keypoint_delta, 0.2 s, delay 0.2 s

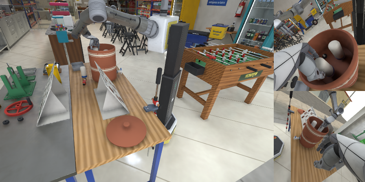R -276 291 1640, 0 100 0, -30 0 -95, 36, tips 14 25 134, 25 77 136, 6 77 136, -11 43 71. L -364 382 1258, 0 100 0, -54 0 -84, 28, tips 13 -19 134, 17 -80 135, 7 -48 68, -11 -47 60. Base. Camera 1481, 2 54 84, 100 -4 0

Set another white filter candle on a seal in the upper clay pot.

R499501500502499504500499495t500500500i500500499m500500500r500500500 L499511500509499512493499487t502473493i502525493m500500500r500501500 B500500500
